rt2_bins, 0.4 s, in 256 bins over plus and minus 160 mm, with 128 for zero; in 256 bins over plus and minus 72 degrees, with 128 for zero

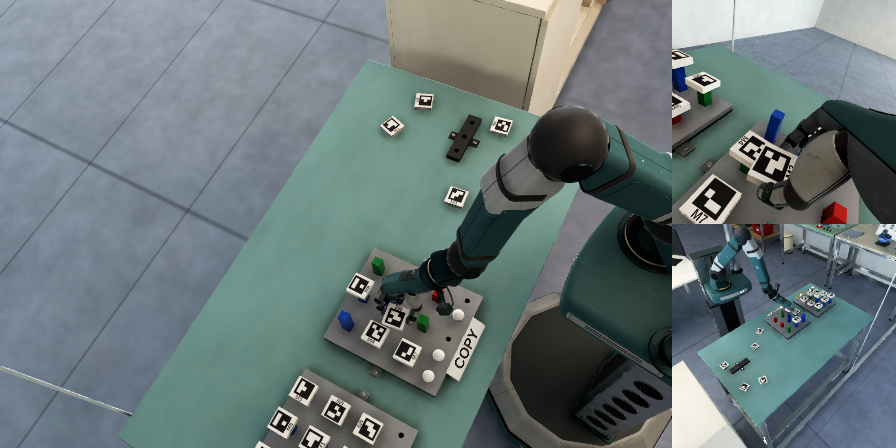R 390 364 121, -10 39 -91, 96 28 1, 27, tips 15 17 124, 15 73 125, 6 45 63. Base. Camera 95 632 1322, 39 -26 -88, -76 -64 -15

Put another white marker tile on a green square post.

0 128 128 128 128 128 128 223 128 128 128 128 128 128 128 128 128 67 131 117
